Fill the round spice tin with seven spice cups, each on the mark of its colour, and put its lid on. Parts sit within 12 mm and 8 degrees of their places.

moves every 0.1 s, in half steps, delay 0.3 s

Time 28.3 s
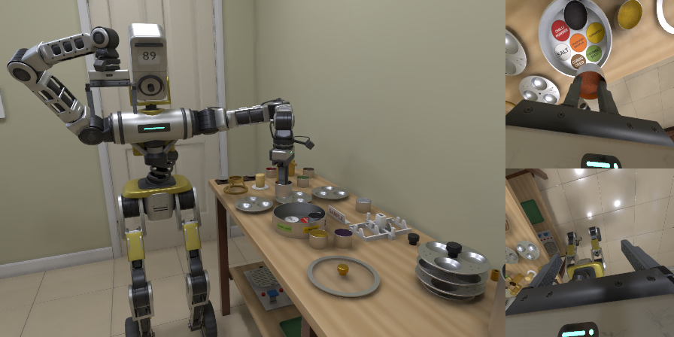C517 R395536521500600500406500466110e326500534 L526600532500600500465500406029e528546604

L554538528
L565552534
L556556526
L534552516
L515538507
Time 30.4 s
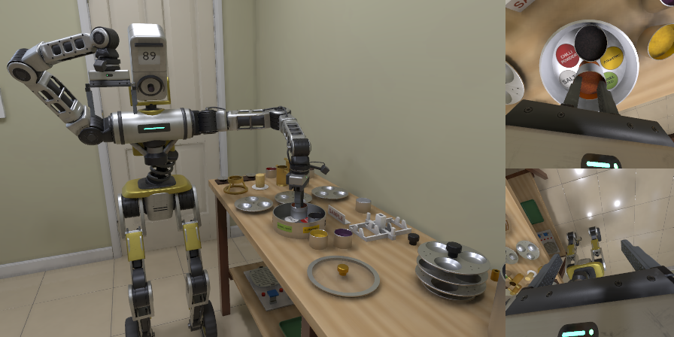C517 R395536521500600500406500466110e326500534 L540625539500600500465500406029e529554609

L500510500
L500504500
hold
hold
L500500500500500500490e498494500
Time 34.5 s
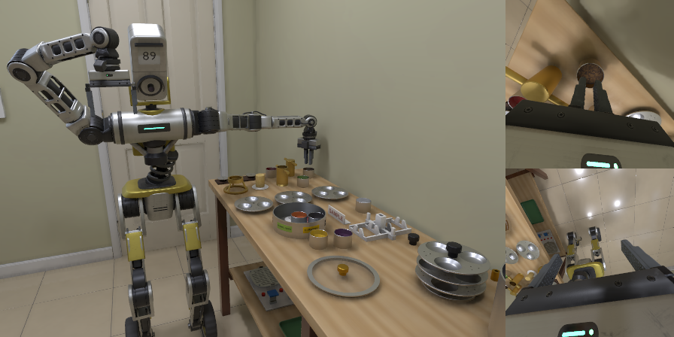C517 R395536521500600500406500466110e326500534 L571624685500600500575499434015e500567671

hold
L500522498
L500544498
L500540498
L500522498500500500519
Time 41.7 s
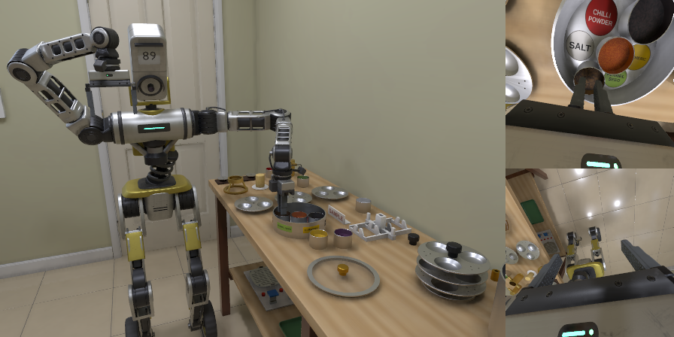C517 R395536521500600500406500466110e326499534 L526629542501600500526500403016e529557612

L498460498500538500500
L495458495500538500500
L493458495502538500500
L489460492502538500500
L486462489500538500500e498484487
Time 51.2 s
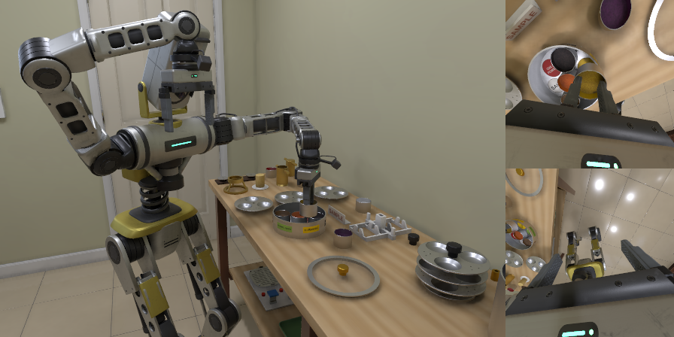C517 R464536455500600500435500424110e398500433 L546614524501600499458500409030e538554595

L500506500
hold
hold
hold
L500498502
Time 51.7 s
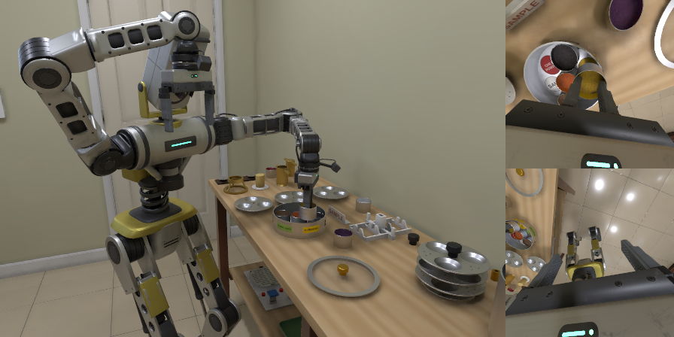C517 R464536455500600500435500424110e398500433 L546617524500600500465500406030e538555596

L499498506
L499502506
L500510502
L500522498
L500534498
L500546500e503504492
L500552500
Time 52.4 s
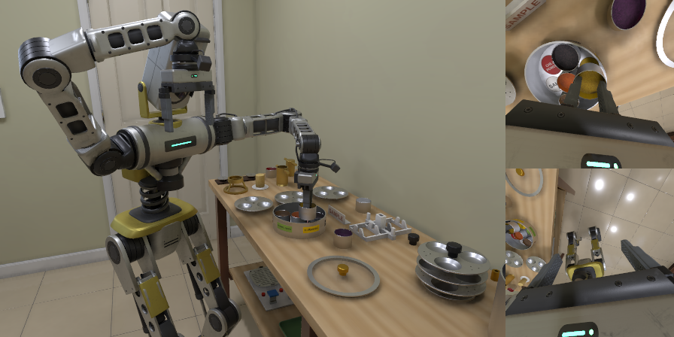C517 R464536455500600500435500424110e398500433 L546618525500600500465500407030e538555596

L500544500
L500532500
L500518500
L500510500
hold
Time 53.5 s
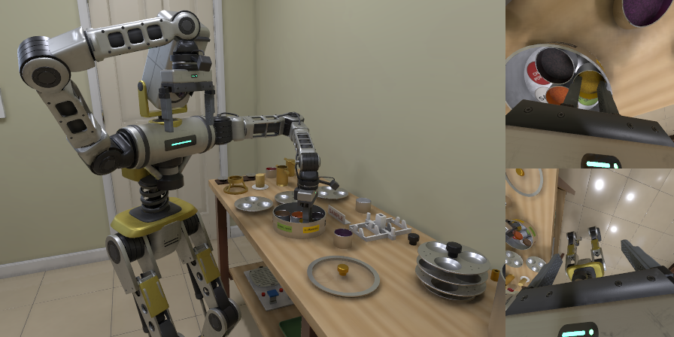C517 R464536455500600500435500424110e398500432 L546632525500600500464500407030e539558594

L501456504500490500500
L502436511500478500500
L510428536500472500500
L521434565500472500500
L528456586500474500500
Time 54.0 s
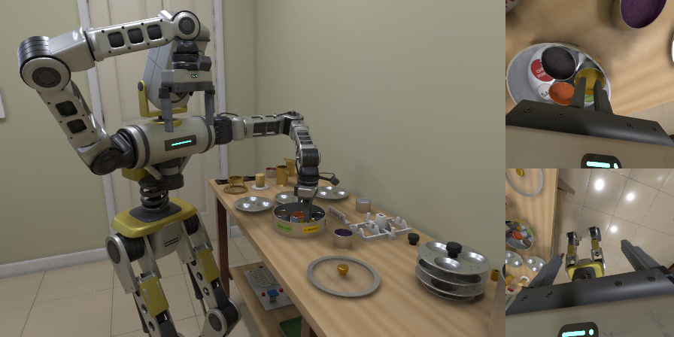C517 R464536455500600500435500424110e398500432 L546627525500600500467500405016e538557595

L532478597500474500500
L533492601502472500500
L533498603502472500500
L530500605500472500500
L528502606500472500500e437520548
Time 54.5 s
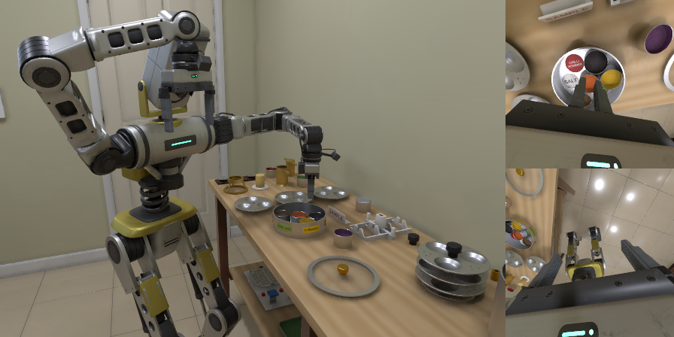C517 R464536455500600500435500424110e398500432 L551613542500600499492499400016e528556611

L524502608502472500500
L518500607502474500500
L512500608502474500500
L505500609500472500500
L501500608500472498500e438516528
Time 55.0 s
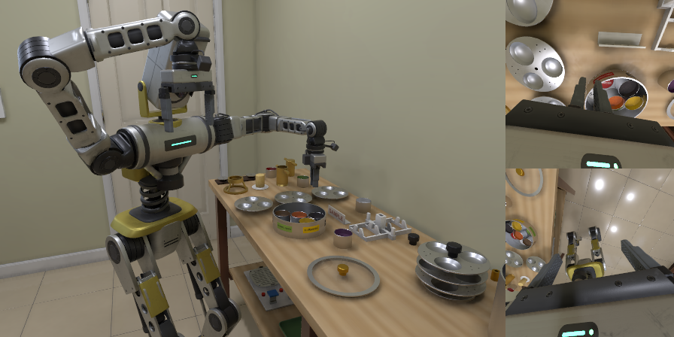C517 R464537455500600500435500424110e398500432 L559613571500600499518499402016e512560626

L495500609500472500500e446518521
L489500608500472500500e448514517
L483502607502472500500e446506517
L477502606502474500500e449506513
L474500605502474500500e447510511
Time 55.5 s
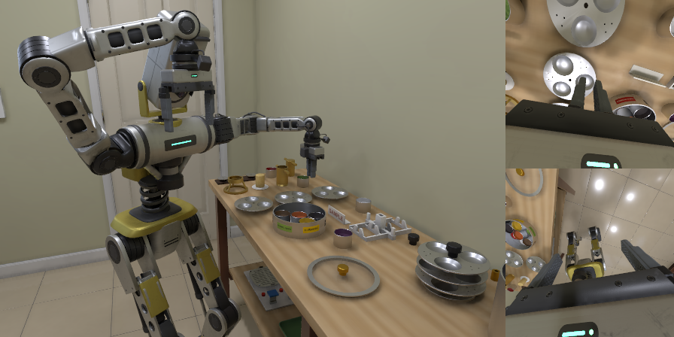C517 R464536455500600500435500424110e398500432 L560613600500600499542499409016e496564634

L468500602500472500500
L464500601500472500500
L458500600502472500500e452500506
L455500598502472500500e459506503
L453500597500474500500
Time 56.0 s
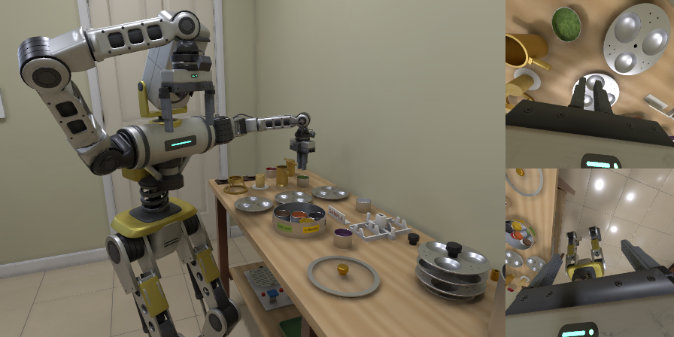C517 R464536455500600500435500424110e398500432 L553613628500600499564499423016e482566637

L453500597500474500500
L451500597502472500500e473494501
L451502595502472500500e482498501
L451504597500472500500e490498500
L451508597500472500500e496498499
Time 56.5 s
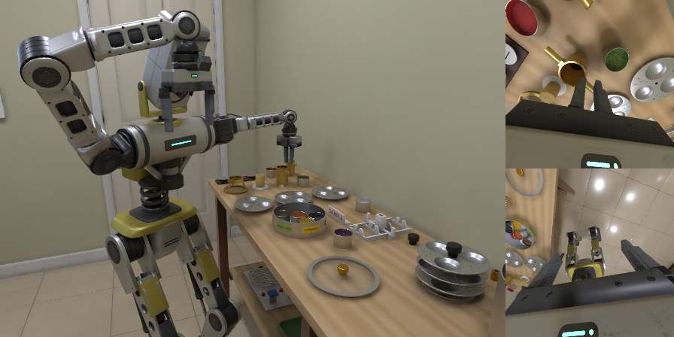C517 R464536455500600500435500424110e398500432 L541613654500600499581499441016e471566638

L454520591502472500500
L459532582502474500500
L470544558502474500500
L484550532502474500500
L496540513502484500500
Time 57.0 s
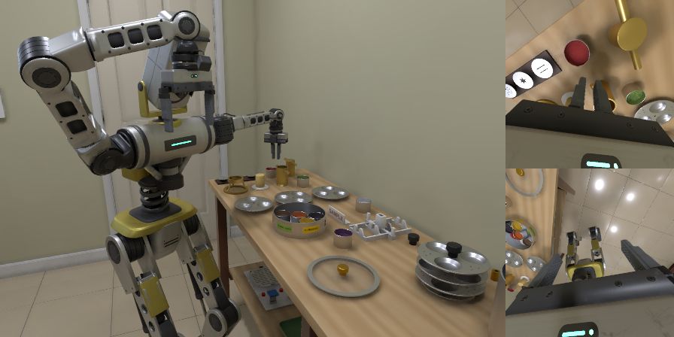C517 R464536455500600500435500424110e398500432 L527615680500600499594499465016e469565638

L501524504
hold
L502502498
hold
hold
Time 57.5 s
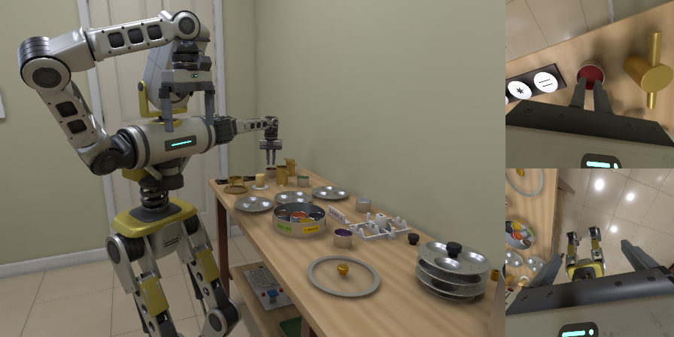C517 R464536455500600500435500424110e398500432 L523625689500600500598500481016e472568638

L500524498
L500546498
L500542498e503526494
L502524500500500500518
L500510500
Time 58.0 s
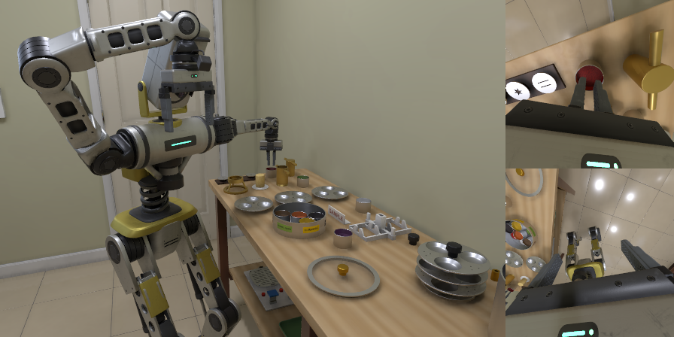C517 R464536455500600500435500424110e398500432 L523627688500600500598500481016e472569638

L500504500
hold
hold
hold
L500498500
L500482500
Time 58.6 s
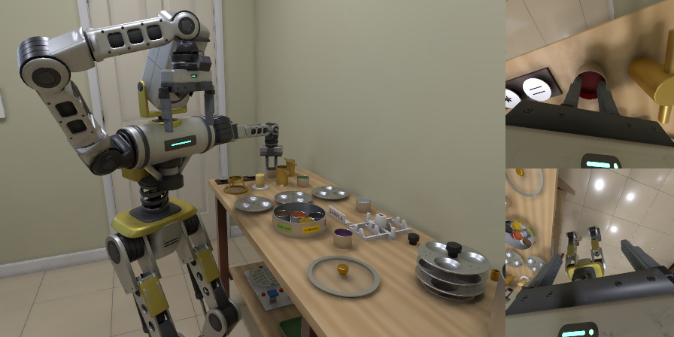C517 R464537455500600500435500424110e398500432 L523633688500600500598500481029e473573637

L500458498
L501426494500504500500
L507404485500508500500
L518402467500508500500e487462504
L530414446500508500500e491474503
L540440424500510500500e492488501
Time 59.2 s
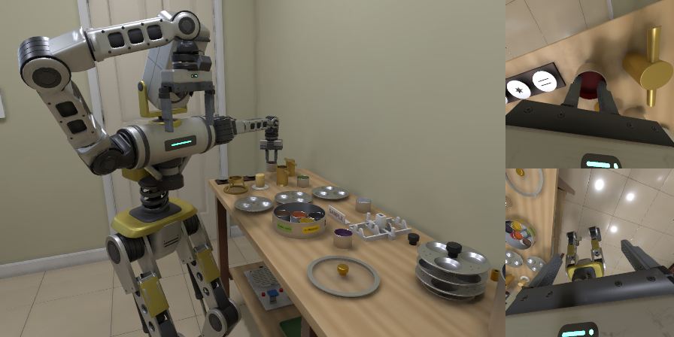C517 R464536455500600500435500424110e398500432 L524622687500600500598500479029e471569638

L546466409498510500500e496498499
L552486401498510500500e504506499
L554496400500510500500e512496500
L554500398500508500500e516480501
L550500397498508500500e526484501
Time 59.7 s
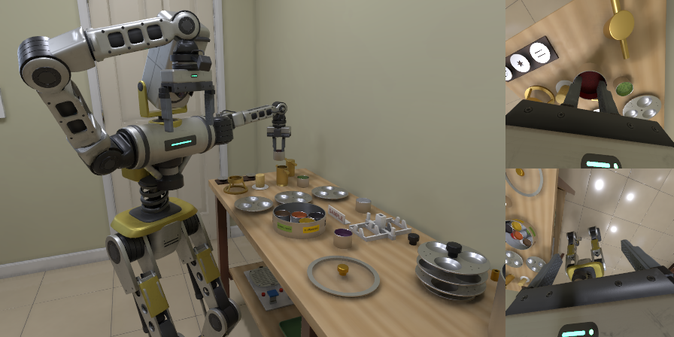C517 R464536455500600500435500424110e398500432 L533605669500600500596500471029e469562639

L546500396498510500500e531496499
L545500394498510500500e541504497
L541498393498510500500e545500496
L539498393500510500500e548498494
L531500392500510500500e548502492
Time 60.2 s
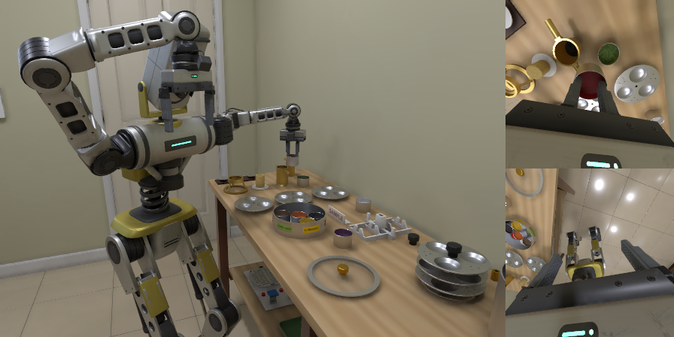C517 R464537455500600500435500424110e398500433 L547605642500600500593500462029e474560639

L527500389498508500500e550498491
L521500390498508500500e553494487
L513500389500510500500e553498485
L505498387500510500500e556498481
L500498386498510500500e556496479
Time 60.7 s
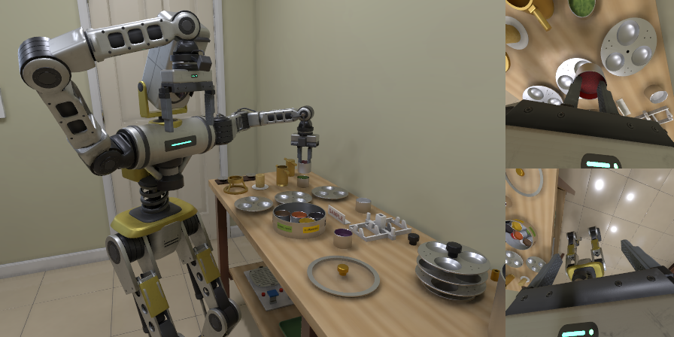C517 R464537455500600500435500424110e398500433 L556605613500600500589500455029e487560637

L489498386498510500500e555496475
L483500387500510500500
L479500389500508500500
L477504390500508500500
L476514392498510500500
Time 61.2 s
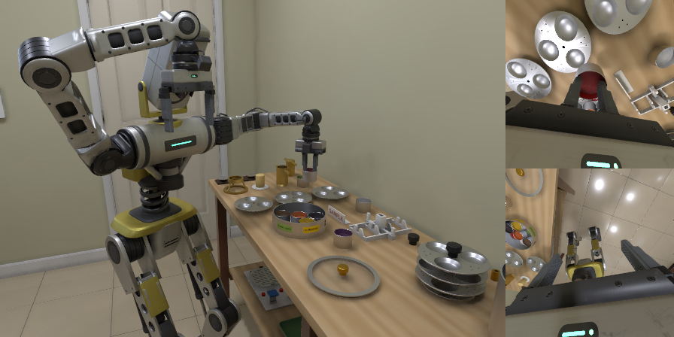C517 R464536455500600500435500424110e398500433 L556605582500600500585500447029e502559632

L479526401498510500500
L484538428498510500500
L491546458500510500500
L497538481500508500500
L499524494500508500500
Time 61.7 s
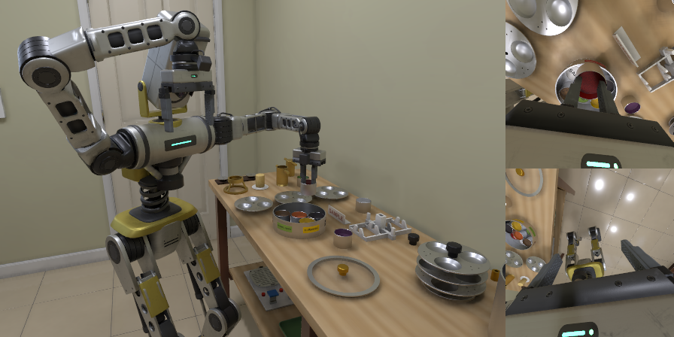C517 R464536455500600500435500424110e398500432 L550609554501600500580500440029e519557621

L500512500
L500508502
hold
hold
hold
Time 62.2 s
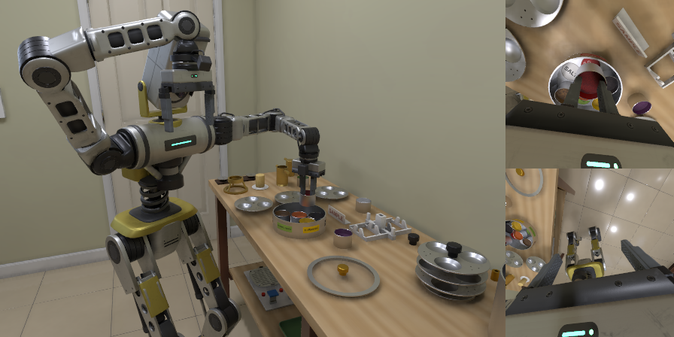C517 R464536455500600500435500424110e398500432 L549616550500600500576500435029e523557617

L502508500
L504516501
L504526501
L502534500
L502544500
L502552500
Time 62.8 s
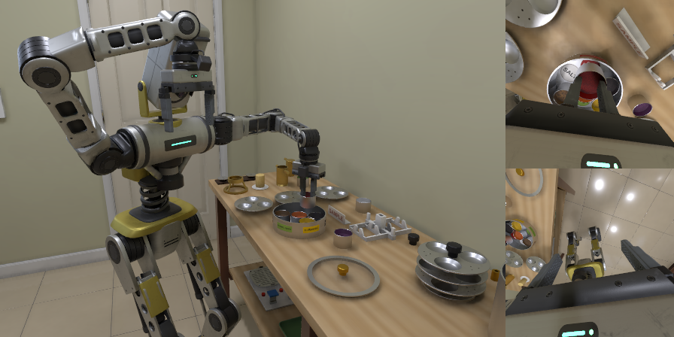C517 R464536455500600500435500424110e398500432 L550619551501600500576500435029e523558617

L502544500
L502530500
L500518500
L500512500
hold
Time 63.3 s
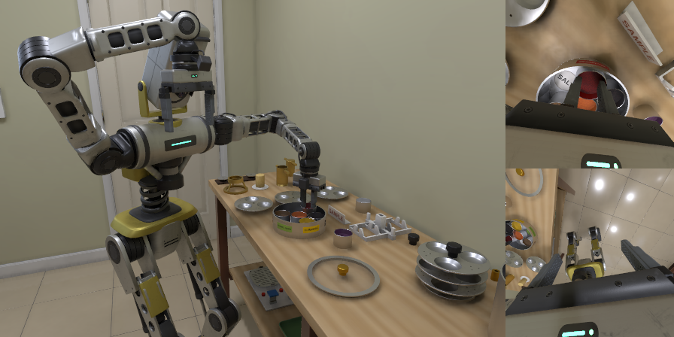C517 R464536455500600500435500424110e398500432 L551630551500600500576500435029e524559616

hold
hold
L500500500500500500490
L500498500500500500490
L500490500500500500497
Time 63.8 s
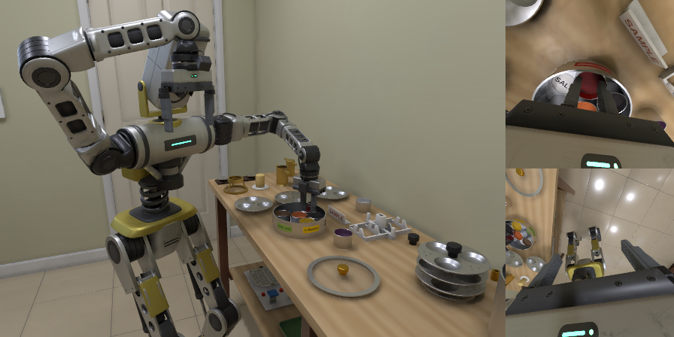C517 R464536455500600500435500424110e398500432 L551632551501600500576500435029e525559616

L502480500
L508462503
L521448508
L550452519
L580468530
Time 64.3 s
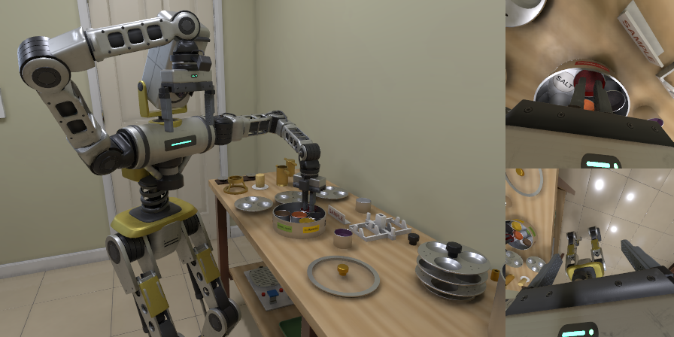C517 R464536455500600500435500424110e398500432 L551630551501600500576500435016e524559616

L593484537
L597494537
L597498537
L597500537
Re502500500 L597502537e531496463
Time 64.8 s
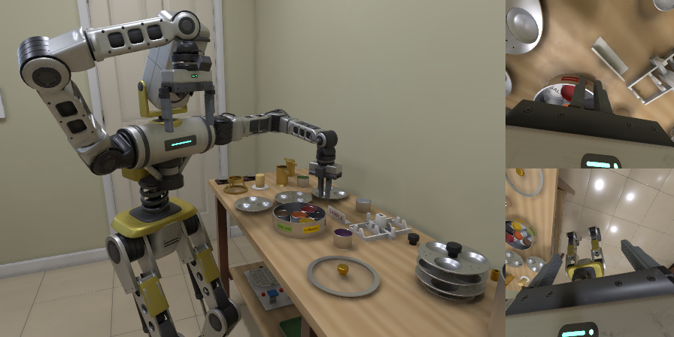C517 R464536455500600500435500424110e398500432 L568620558500600500576500435016e524558616

L597502537
L597502535
L591508534
L574514527
L553518519
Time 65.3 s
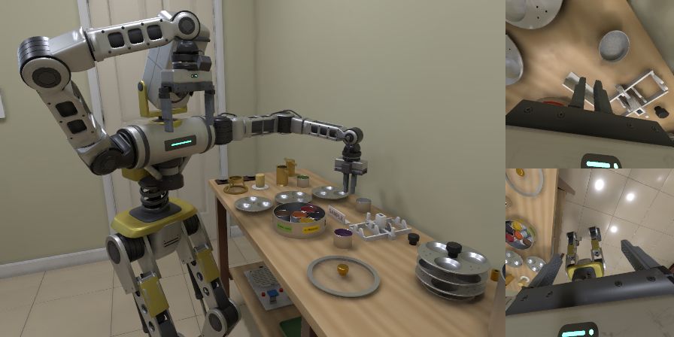C517 R464536455500600500435500424110e398500432 L592620567500600500576500435016e532558607

L529520511
L511520504
L502512500
hold
hold
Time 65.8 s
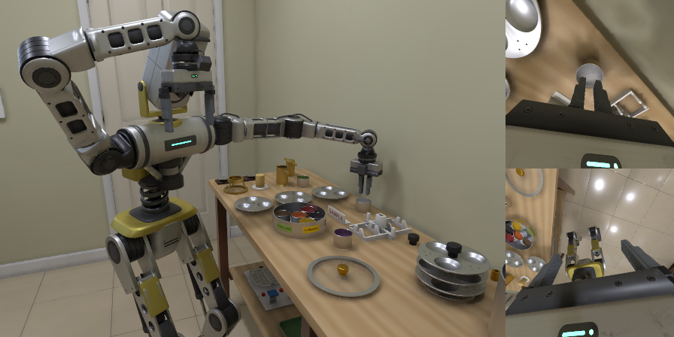C517 R464536455500600500435500424110e398500432 L609624574500600500576500435016e539560593

hold
L500526500
L498548498
L498544498
L500524498500500500518
L500510500
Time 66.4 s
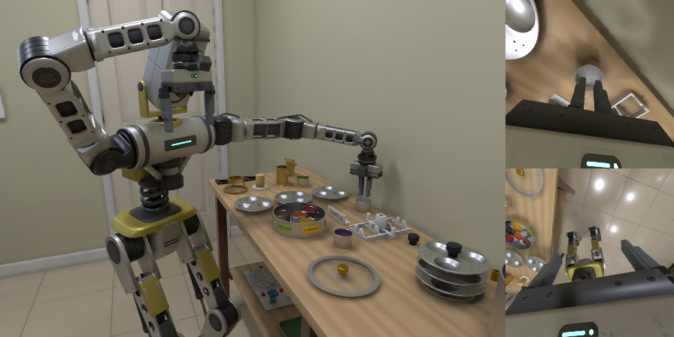C517 R464536455500600500435500424110e398500432 L609627573501600500576499435016e540561592

hold
hold
hold
hold
L500496500
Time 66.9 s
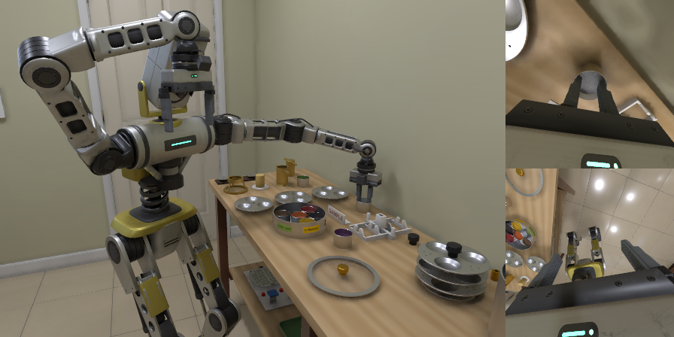C517 R464536455500600500435500424110e398500432 L608634573501600500576499435030e540564591

L500482500
L498462500
L488436498
L475418494
L449422487
L424442481
L407466476
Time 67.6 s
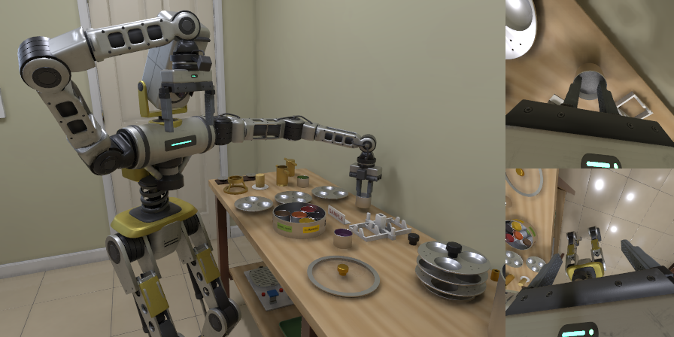C517 R464536455500600500435500424110e398500432 L607626573501600500576500435030e539561594

L399484474
L395496474
L395502472
L395502472
L395502472
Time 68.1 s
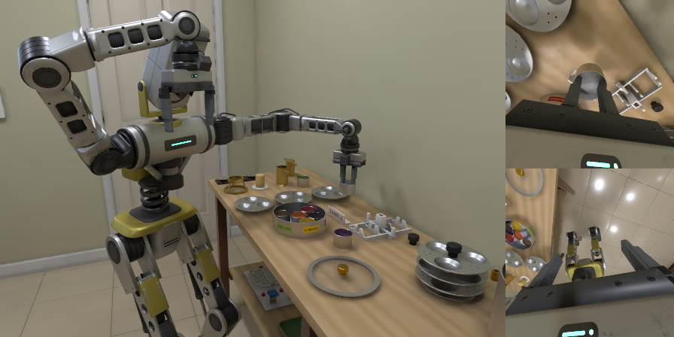C517 R464536455500600500435500424110e398500432 L588613568501600500576499435030e529557611

L395502472
L397502472
L397504474
L401506475
L419508478
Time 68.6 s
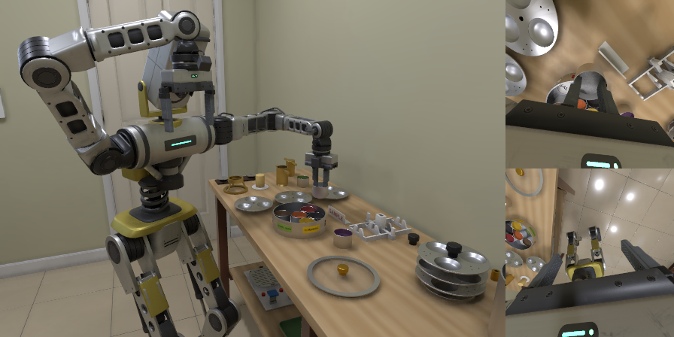C517 R464536455500600500435500424110e398500432 L560613560501600500576499435030e520557620

L440512483e497506504
L467516490
L489516496
L498512498
L500510500
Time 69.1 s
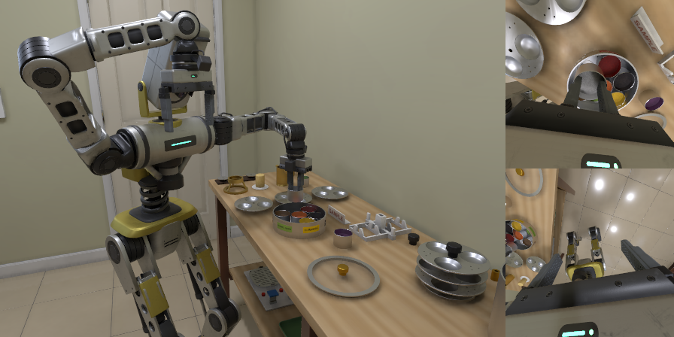C517 R464537455500600500435500424110e398500433 L537614554501600500576499435030e516557623

hold
hold
hold
L500506498
L500516498
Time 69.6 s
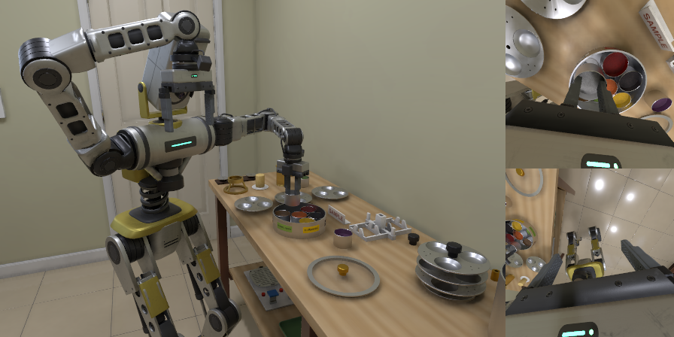C517 R464536455500600500435500424110e398500433 L536617554501600500576500435030e516558623

L500526500
L500534502
L500544500
L500552500
L500544500
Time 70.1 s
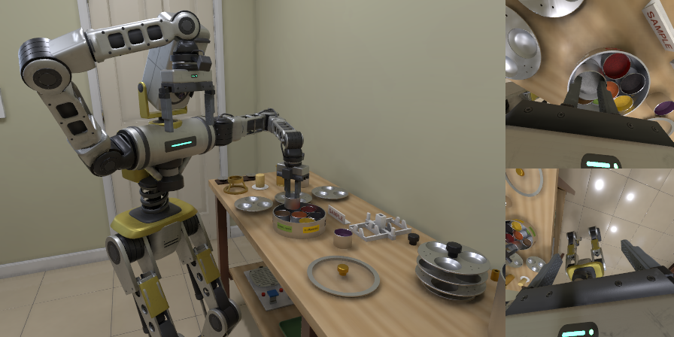C517 R464536455500600500435500424110e398500433 L536621554501600500576500435030e517558623

L498530500
L498518500
L500510500
L500504500
hold
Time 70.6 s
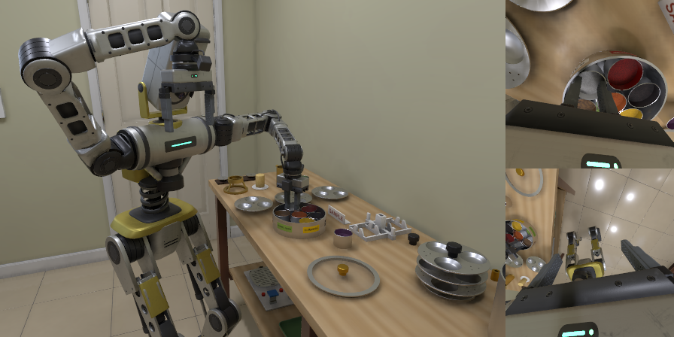C517 R464536455500600500435500424110e398500433 L536632554500600500576500435030e519558621

hold
L500502500500500502490
L500500500500500502490
L500492500500500500497
L500478502
L502458511
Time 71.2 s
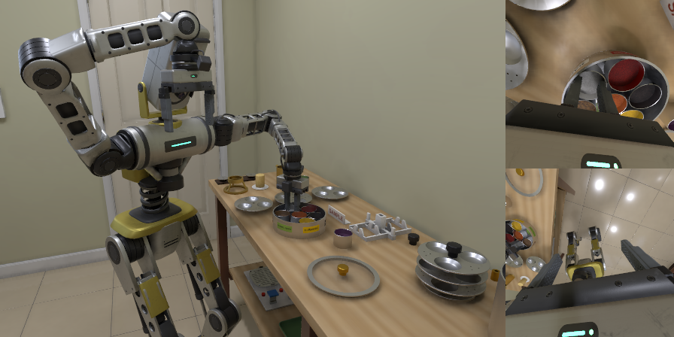C517 R464536455500600500435500424110e398500433 L536633553500600500576500435019e519558621

L506446523
L515452555
L522468585
L527484602
L526496604e420492539
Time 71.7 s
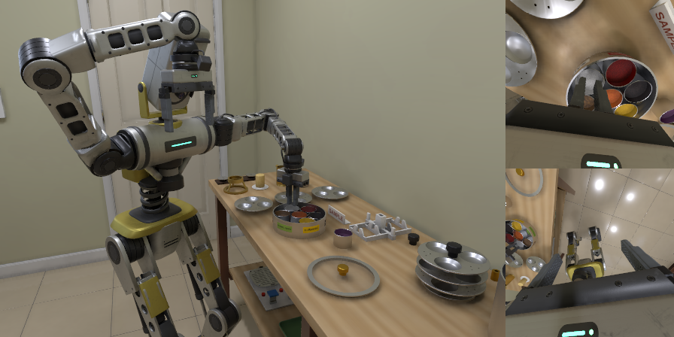C517 R464536455500600500435500424110e398500433 L536625556501600500576499435016e515557624

L526500604e428496530
L526500604e440496520
L526500604e451494514
L526500604e458498511
L526500604e468496507
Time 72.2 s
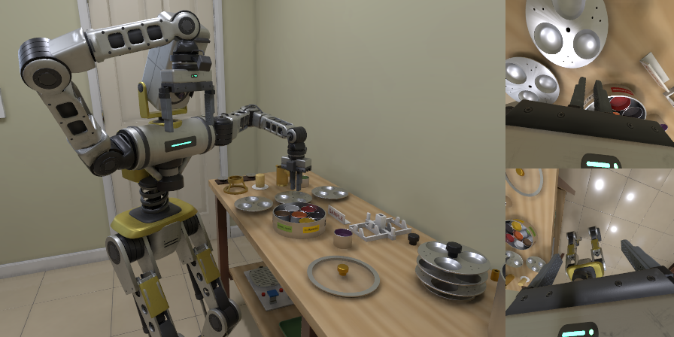C517 R464536455500600500435500424110e398500433 L543621581500600499576499435016e495554635

L526502604e477496504
L526500604e483500503
L528500604e494502501
L526500604e502506500
L526502604
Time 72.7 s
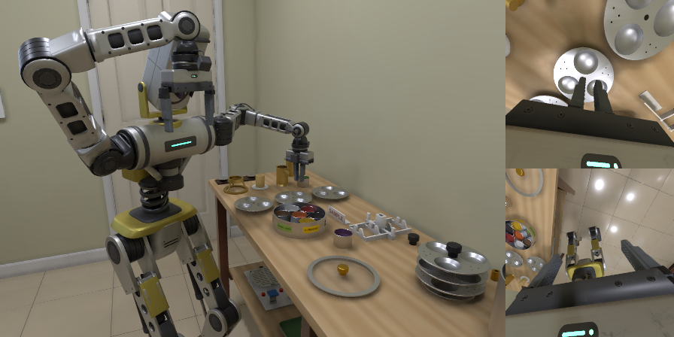C517 R464537455500600500435500424110e398500433 L550621609500600499576500435016e484553637

L527504602
L526506598
L521512579
L514518557
L509520530e517512497
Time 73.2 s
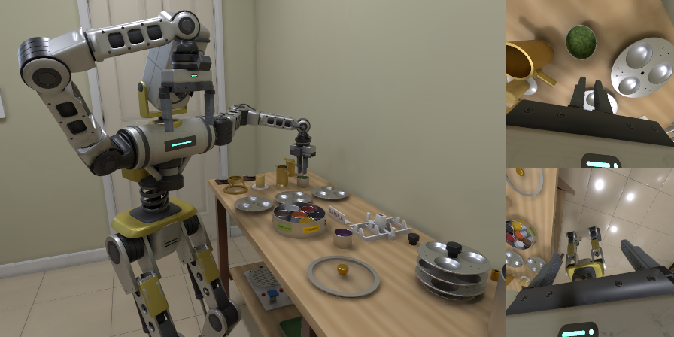C517 R464536455500600500435500424110e398500433 L556621637500600499576499435016e485554637

L505518509e504514499
L502510500e500508500
hold
hold
hold
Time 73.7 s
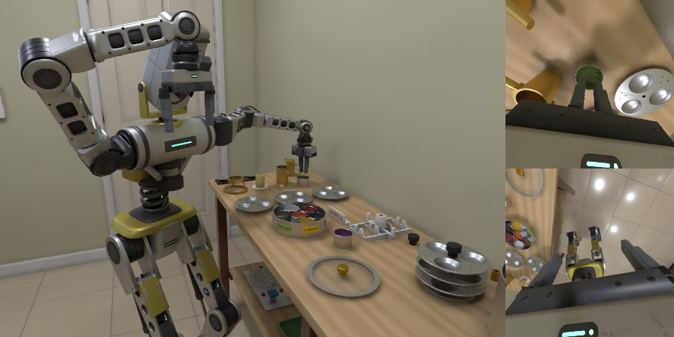C517 R464537455500600500435500424110e398500433 L560625650500600499576499435016e490557636

hold
hold
L498524498
L496546497
L498542498
L500524500500500500518
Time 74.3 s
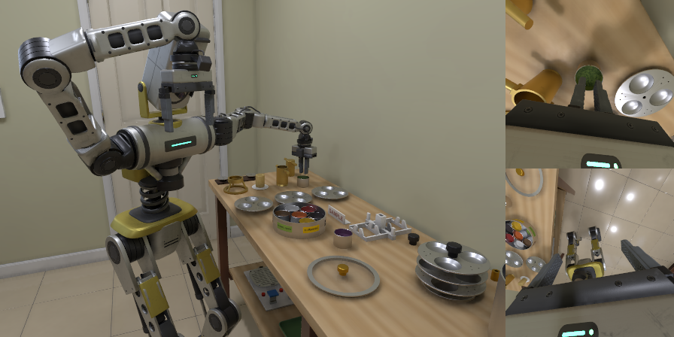C517 R464536455500600500435500424110e398500433 L560626650501600500576500435016e490557636

L500510500
L498506500
hold
hold
L498502500
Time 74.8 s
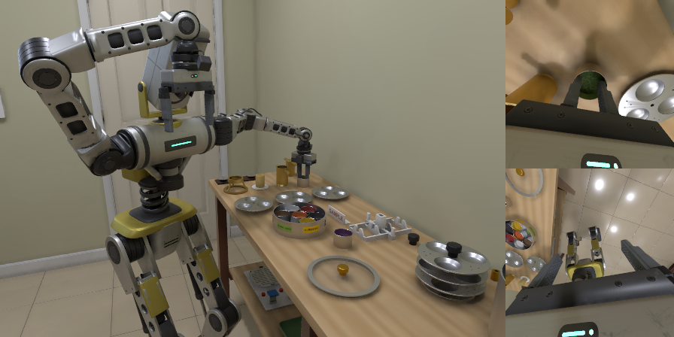C517 R464536455500600500435500424110e398500433 L560633650501600500576499435030e492558636

L498498500
L500482500
L500460498
L496432487500504500500
L493416472500506500500e475482506
L485424445500508500500e468486507
L480444417500508500500e473484505
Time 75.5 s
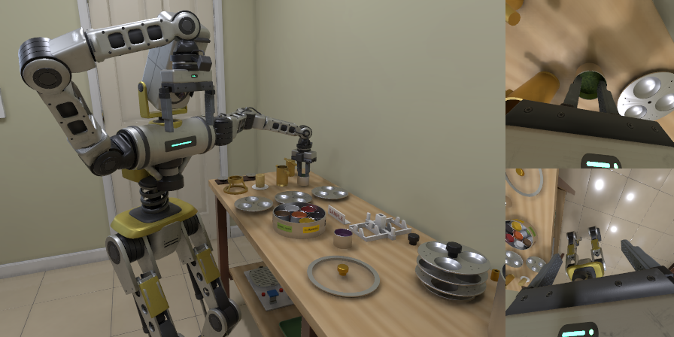C517 R464536455500600500435500424110e398500433 L560630650500600500576499435030e491557636

L476468402500508502500e475486504
L474486396500506502500e481492503
L474498392500506500500e494498501
L474500392498508500500
L475502390498508502500
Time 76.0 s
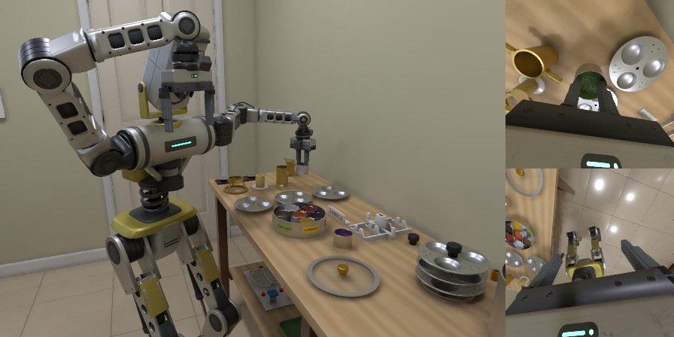C517 R464536455500600500435500424110e398501433 L555613633500600500571500430030e483552637

L472500392498506502500e521504496
L472500392500506500500e527506495
L474500392500508500500e538506492
L474500392498508500500e549506486
L474500392498508500500e558508482
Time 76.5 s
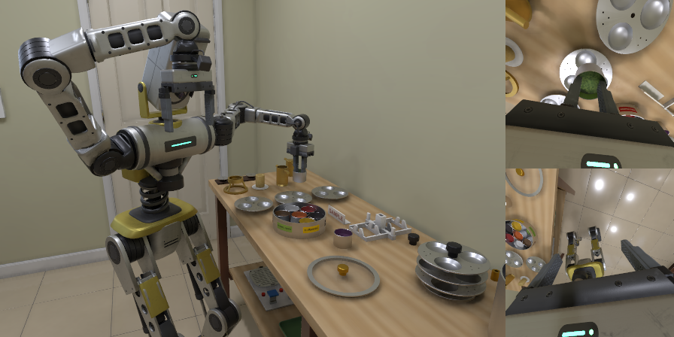C517 R464537455500600500435500424110e398500433 L549613605500600500567500425030e484552637

L474500394500508502500
L474500394500506502500
L474500394498506500500
L474500392498508500500
L474500392500508500500
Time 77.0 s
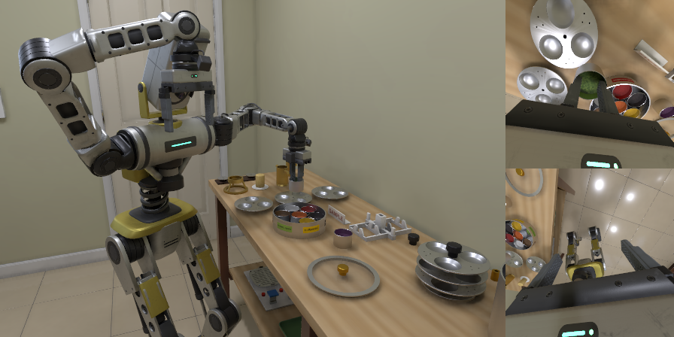C517 R464536455500600500435500424110e398500433 L542612576500600500561500421030e498554633

L474500394500506500500
L474500396498506500500
L475502398498508500500
L480506415500508500500e561512419
L487510437500508500500
